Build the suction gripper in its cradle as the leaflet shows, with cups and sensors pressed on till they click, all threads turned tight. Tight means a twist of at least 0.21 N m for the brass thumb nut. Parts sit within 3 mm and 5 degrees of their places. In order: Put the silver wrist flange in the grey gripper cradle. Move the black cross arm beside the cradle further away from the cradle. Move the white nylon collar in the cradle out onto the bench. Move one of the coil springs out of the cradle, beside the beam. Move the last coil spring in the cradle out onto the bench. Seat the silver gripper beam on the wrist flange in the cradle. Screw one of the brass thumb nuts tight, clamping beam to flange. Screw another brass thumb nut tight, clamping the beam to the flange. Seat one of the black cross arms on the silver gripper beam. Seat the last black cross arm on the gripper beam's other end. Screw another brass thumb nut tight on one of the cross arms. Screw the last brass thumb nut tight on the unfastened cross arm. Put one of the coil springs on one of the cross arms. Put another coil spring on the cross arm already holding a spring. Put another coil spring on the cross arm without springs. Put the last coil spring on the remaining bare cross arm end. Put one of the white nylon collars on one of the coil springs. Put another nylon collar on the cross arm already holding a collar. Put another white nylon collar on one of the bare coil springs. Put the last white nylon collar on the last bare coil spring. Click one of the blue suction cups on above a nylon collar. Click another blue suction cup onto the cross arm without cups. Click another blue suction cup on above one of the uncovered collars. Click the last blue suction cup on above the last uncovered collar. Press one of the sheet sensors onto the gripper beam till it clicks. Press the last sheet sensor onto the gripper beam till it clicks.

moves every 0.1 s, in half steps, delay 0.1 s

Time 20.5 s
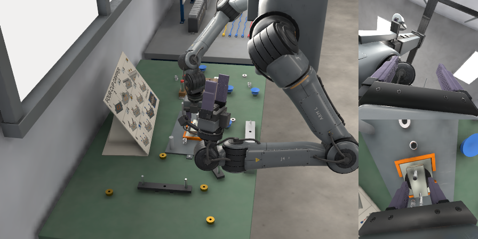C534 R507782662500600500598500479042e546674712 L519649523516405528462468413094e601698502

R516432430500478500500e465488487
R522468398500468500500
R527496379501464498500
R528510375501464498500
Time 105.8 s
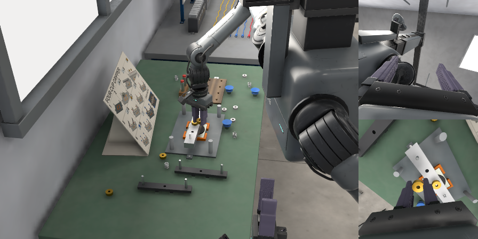C534 R510766644500600500420500560026e563644652 L539664432508405531486468406094e623713433

R497492608502476499500
R497500582502480499500
R497506554500486500500
R499506527
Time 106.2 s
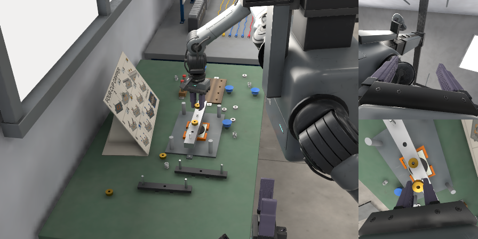C534 R509764667500600500411500545026e563645652 L539664432508405531486468406094e623713433

hold
hold
hold
R500518500
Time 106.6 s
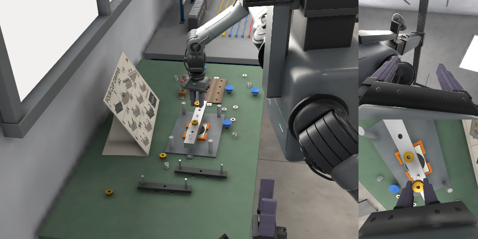C534 R509765670500600500410500543026e562645652 L539664432508405531486468406094e623713433

R500536500
R499534498
R499524498
R501520502
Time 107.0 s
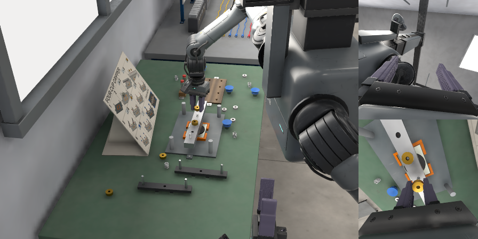C534 R509771670500600500410500543026e558648652 L539664431508405531486468406094e623713433

R500520500
R500520500
R500520500
hold
